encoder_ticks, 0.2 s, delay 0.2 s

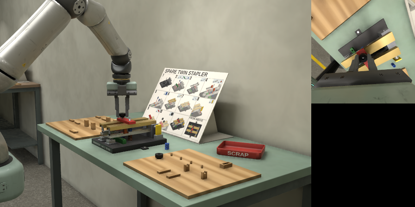R joints 15 38 42 95 -29 58 -25, 565 139 115, 0 0 -100, 88 -47 0, 24. Torso joints 487. Base. Camera -117 -1070 373, 56 81 -16, 82 -57 0
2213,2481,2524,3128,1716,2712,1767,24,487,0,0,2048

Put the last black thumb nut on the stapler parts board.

2294,2540,2663,3126,1609,2760,1217,0,486,0,0,2048
